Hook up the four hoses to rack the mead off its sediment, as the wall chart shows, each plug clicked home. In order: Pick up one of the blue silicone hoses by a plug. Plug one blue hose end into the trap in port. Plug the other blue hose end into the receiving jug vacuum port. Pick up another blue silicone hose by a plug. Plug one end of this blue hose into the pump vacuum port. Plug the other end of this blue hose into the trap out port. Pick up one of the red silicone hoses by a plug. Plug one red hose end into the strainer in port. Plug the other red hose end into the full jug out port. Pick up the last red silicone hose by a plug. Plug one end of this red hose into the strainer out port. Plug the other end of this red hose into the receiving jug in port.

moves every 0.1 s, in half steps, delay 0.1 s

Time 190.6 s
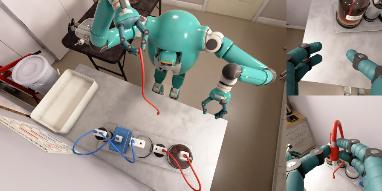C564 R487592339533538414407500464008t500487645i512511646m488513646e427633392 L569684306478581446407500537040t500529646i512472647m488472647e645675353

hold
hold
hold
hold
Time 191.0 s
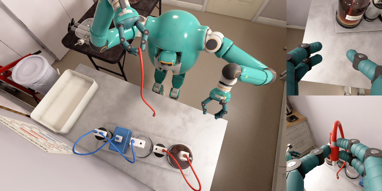C564 R487592338533538414407500464008t500487645i512511646m488513646e427633392 L569684306478581446407500537040t500529646i512472647m488472647e645675353

hold
hold
hold
hold
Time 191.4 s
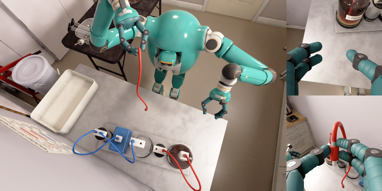C564 R487592338533538414407500464008t500487645i512511646m488513646e427633392 L569684306478581446407500537040t500529646i512472647m488472647e645675353

hold
hold
hold
hold
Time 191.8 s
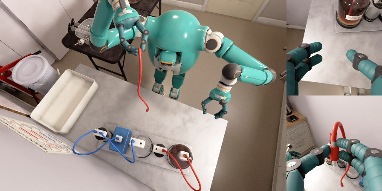C564 R487592338533538414407500464008t500487645i512511646m488513646e427633392 L569684306478581446407500537040t500529646i512472647m488472647e645675353

hold
hold
hold
hold
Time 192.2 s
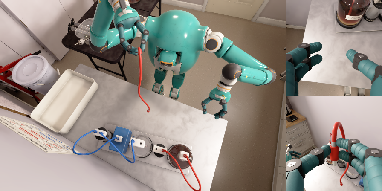C564 R487592338533538414407500464008t500487645i512511646m488513646e427633392 L569684306478581446407500537040t500529646i512472647m488472647e645675353

hold
hold
hold
hold
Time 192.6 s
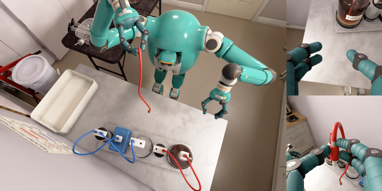C564 R487592338533538414407500464008t500487645i512511646m488513646e427633392 L569684306478581446407500537040t500529646i512472647m488472647e645675353

hold
hold
hold
hold
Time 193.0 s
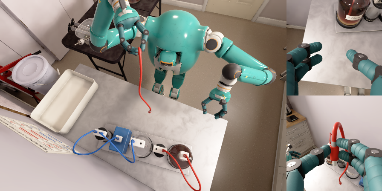C564 R487592338533538414407500464008t500487645i512511646m488513646e427633392 L569684306478581446407500537040t500529646i512472647m488472647e645675353

hold
hold
hold
hold
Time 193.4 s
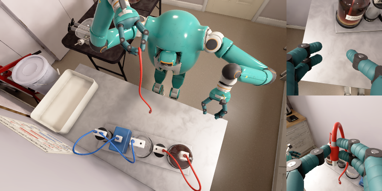C564 R487592338533538414407500464008t500487645i512511646m488513646e427633392 L569684306478581446407500537040t500529646i512472647m488472647e645675353

hold
hold
hold
hold
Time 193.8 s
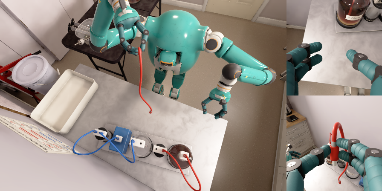C564 R487592338533538414407500464008t500487645i512511646m488513646e427633392 L569684306478581446407500537040t500529646i512472647m488472647e645675353

hold
hold
hold
hold
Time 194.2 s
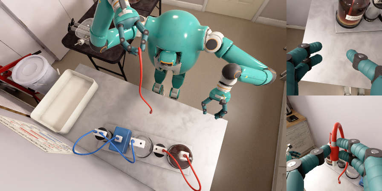C564 R487592338533538414407500464008t500487645i512511646m488513646e427633392 L569684306478581446407500537040t500529646i512472647m488472647e645675353

L479506491500504506500t500501500i500499500m500499500
L457512485497510513500t500503500i500497500m500497500
L440516479495514520500
L436518476494518524500
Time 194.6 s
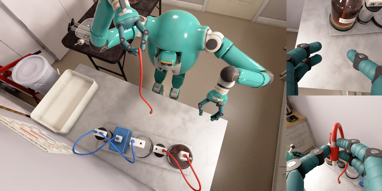C564 R487592338533538414407500464008t500487645i512511646m488513646e427633392 L563686304470579446409494542042t500530646i512471647m488471647e643677352

L433522474493520527500
L433524474491522527500
L435524482489522528500
L440526491487522528500
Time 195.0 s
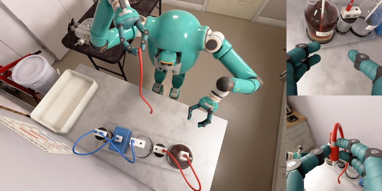C564 R487592338533538414407499464008t500487645i512511646m488513646e427633392 L547690299447567448420480556045t500532646i512470647m488470647e638690351

L445526502484522527500
L451524511482522526500
L453524517482522526500
L456526520482520526500
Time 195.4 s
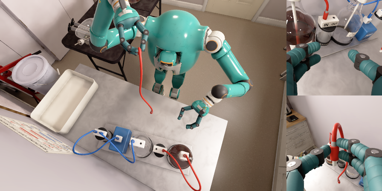C564 R487592338533538414407499464008t500487645i512511646m488513646e427633392 L535695300427548451435473571045t500532646i512470647m488470647e634704357

L457526524480520524500
L456524530480520524500
L458524536477518523500
L459524540475518521500
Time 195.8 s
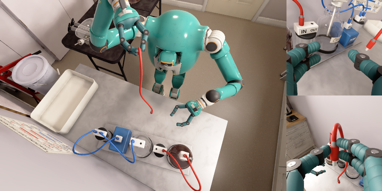C564 R487592338533538414407500464008t500487645i512511646m488513646e427633392 L524701307412523458453476585045t500532646i512469647m488470647e631720369

L458522542474518519500e500520529
L455520541474518517500
L455516541475516515500
L456514537481512513500
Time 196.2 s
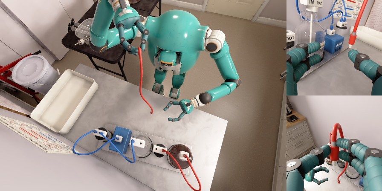C564 R487592339533538414407499464008t500487645i512511646m488513646e427633392 L515704315406506466465487593045t500532646i512469647m488470647e631722373

L457512526487510512500
L462512514490508509500
L478508504
hold
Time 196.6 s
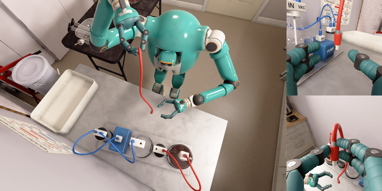C564 R487592338533538414407499464008t500487645i512511646m488513646e427633392 L507707320404495471472494596045t500532646i512469647m488470647e629723371

L499500502
hold
hold
hold
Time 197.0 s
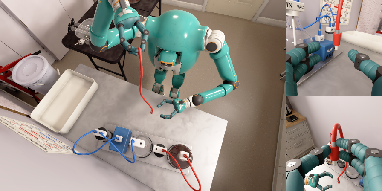C564 R487592339533538414407499464008t500487645i512511646m488513646e427633392 L506707320404495471472494596045t500532646i512469647m488470647e628723370

L485492498500500508500t500495500i500504500m500504500
L468484496498498517500t500494500i500505500m500505500e473506484
L457482493498498515500i500505500m500505500
L457482493501500510500t500494500i500505500m500505500
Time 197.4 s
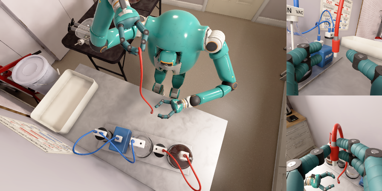C564 R487592338533538414407499464008t500487645i512511646m488513646e427633392 L500704319405487471472492596036t500527646i512473647m488473647e623725368

L464488491502500506500i500505500m500505500
L475494492t500496499i500503499m500503499
L486498495t500489497i500508498m500508498
Lt500495498i500503499m500503499
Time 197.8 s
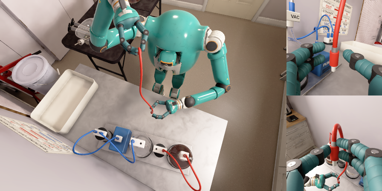C564 R487592338533538414407500464008t500487645i512511646m488513646e427633392 L494702318406484471472491596026t500521645i512478646m488478646e615728367

Lt500490497i500507498m500507498
Lt500500501i500501501m500501501
Lt500500502i500502501m500502501
Lt500500503i500501502m500501502
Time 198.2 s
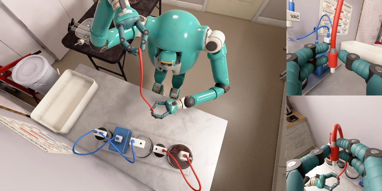C564 R487592338533538414407499464008t500487645i512511646m488513646e427633392 L494702318406485471472491596015t500515644i512483645m488482645e615728367

Lt500498501i500503501m500503501
Lt500496500i500504500m500504500
Lt500494500i500505500m500506500
Lt500499500i500505500m500501500
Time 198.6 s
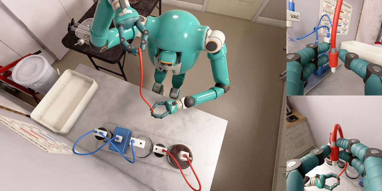C564 R487592338533538414407500464008t500487645i512511646m488513646e427633392 L494702318406485471472491596013t500514646i512485647m488484647e615728367

Lt500499499i500501499m500502499
Lt500489496i500508497m500509497
Lt500481491i500514494m500515494
Lt500476488i500517492m500519492
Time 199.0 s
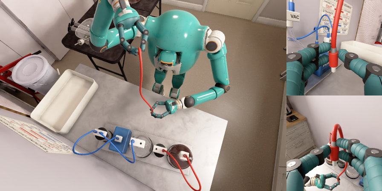C564 R487592338533538414407500464008t500487645i512511646m488513646e427633392 L494702318406485471472491596010t500513646i512487646m488485647e615728367

Li500517493
hold
hold
R498510486498502501500 L508478490498496501500
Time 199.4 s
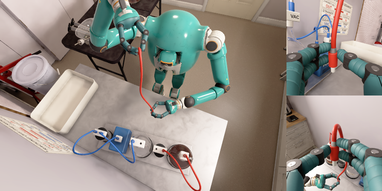C564 R487592338533538414407500464008t500487645i512511646m488513646e427633392 L494702318406485471472491596009t500512645i512487646m488485647e615728367

R497522472498506499500 L515456479498492499500
R496530462498508499500 L521442472499488498500
R497530457498510501500 L526430464501484498500
R496536453496512501500 L528420459501480498500
